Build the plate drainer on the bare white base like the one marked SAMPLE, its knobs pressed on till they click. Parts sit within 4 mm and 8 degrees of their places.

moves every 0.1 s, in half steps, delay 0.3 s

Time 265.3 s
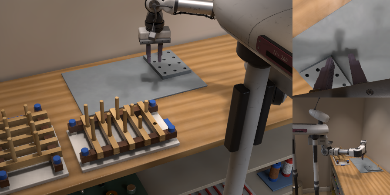C535 R514686585500600500401500486029e601637565

R508510609
R507508607
R508508604
R508512593
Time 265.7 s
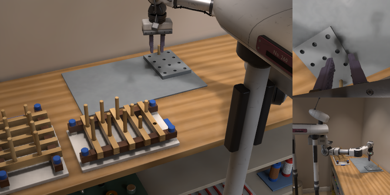C535 R516687604500600500401500486029e597638566

R506518575
R503520548
R499518524
R498512508
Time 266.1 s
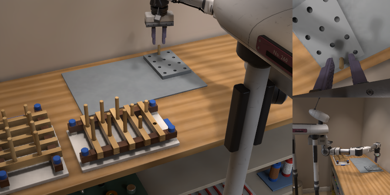C535 R518689626500600500401500486029e586638567

hold
hold
hold
R500514500
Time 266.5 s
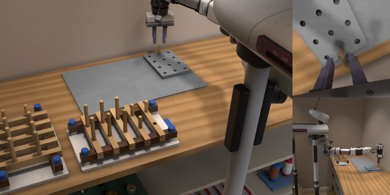C535 R519693632500600501401500486029e580640566

R498530501
R498542501
R499540498
R502530499
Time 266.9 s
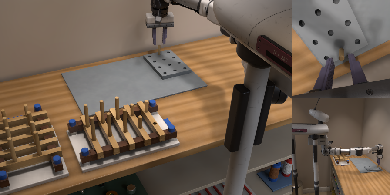C535 R519695632500600501401500486029e581640566

R500518500
R498510501
hold
hold
